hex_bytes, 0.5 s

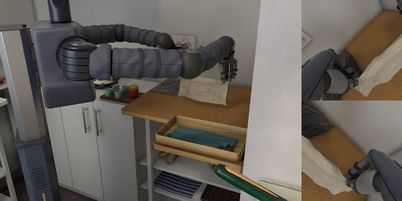R 322 410 1247, 7 99 10, 32 -12 94, 0, tips 14 41 124, 21 52 126, 4 52 126, -13 47 121, -28 49 109. L 151 409 1342, 11 99 7, -67 12 -73, 0, tips 13 -39 125, 21 -52 126, 4 -51 125, -12 -47 122, -27 -49 110. Base. Camera 1421, -1 37 93, 100 3 0

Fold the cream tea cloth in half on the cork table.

8318397FD8038067E2FFF8008008008008008008008008008008008008008008007C47ED8007FF8007E1FEC800800800800800800800800800800800800800800800800800800
